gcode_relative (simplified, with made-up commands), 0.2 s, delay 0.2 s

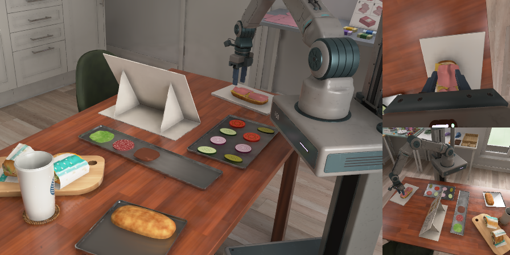R 123 -596 76, 1 0 -100, -81 -59 -1, 44. Base. Camera 700 1059 717, -20 -87 -45, -98 20 5

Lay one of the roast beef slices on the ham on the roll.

G91 G1 X4.2 Y21.3 Z12.5
